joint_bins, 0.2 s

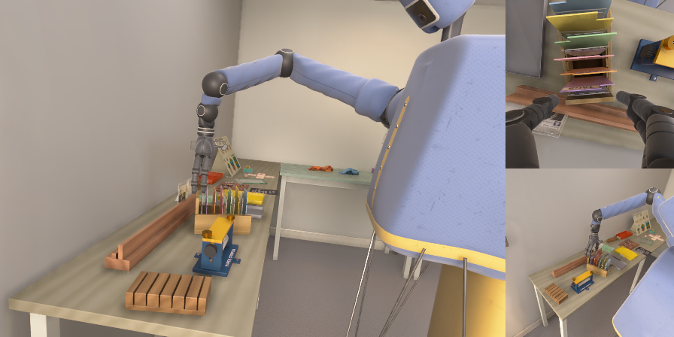R joints 115 28 -120 107 -66 14 58, 748 -120 175, 2 1 -100, -32 95 0, 109, tips 0 -65 177, 15 55 178, -15 78 178. Torso joints 706. Camera 299 844 428, 25 -95 -17, -96 -27 9

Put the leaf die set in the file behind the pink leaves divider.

131 128 130 128 125 132 127 171 128 130 128 128 130 128 128 120 128 128
